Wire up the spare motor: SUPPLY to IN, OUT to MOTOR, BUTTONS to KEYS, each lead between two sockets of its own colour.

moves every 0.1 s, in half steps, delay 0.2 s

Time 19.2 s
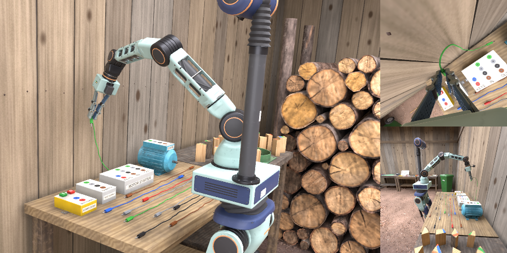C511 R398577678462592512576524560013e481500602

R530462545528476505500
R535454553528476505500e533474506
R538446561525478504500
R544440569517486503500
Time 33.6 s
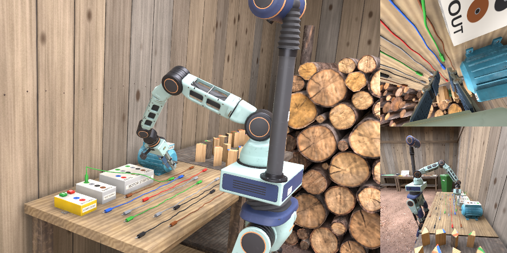C511 R487642714543572555421501561026e489530622

R500532500
R500516500500500500500
hold
hold
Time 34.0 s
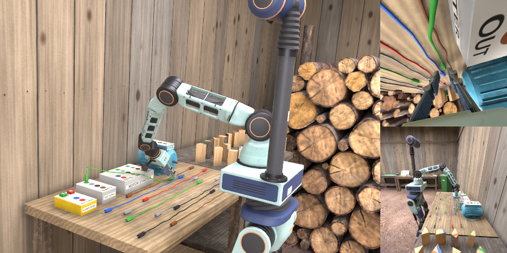C511 R487652715542569560418500557026e486539620

hold
hold
R499506498497500502497
R497510500495498503500
R498514501
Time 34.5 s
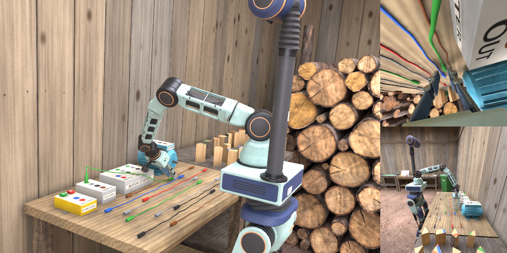C511 R487652715542569560418500557026e486540620

R498516501498500501500
R498514501
hold
R498506501498500501484
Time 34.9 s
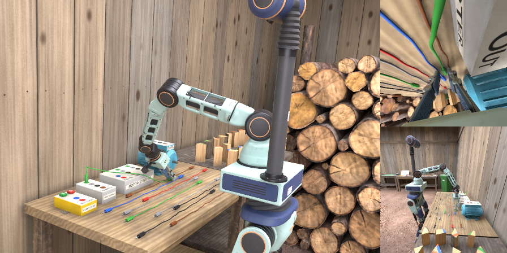C511 R487655715540571558418500557023e486540622

hold
hold
hold
hold
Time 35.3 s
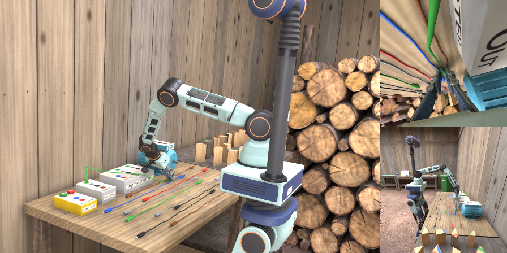C511 R487655715540571558418500557014e486540622

hold
R500488500e500492493
R500458500496502501500
R497436500492510506500
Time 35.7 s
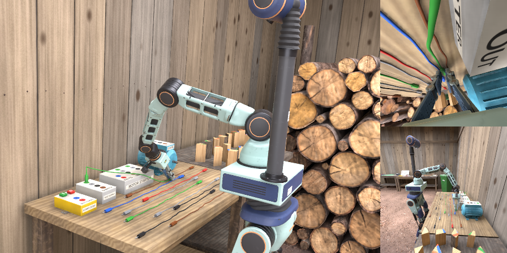C511 R487655715540571558418500557013e486540622

R498436497484520512500
R492448496480526517500
R490456493480530517500
R485460489481530518500
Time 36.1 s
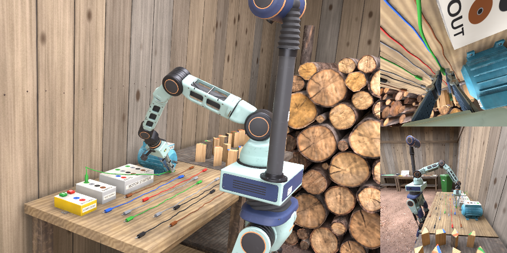C511 R486643714541578548424500565013e491529626

R481464487482530520500
R478468486485530520500
R474472484485528520500
R472476481485528520500
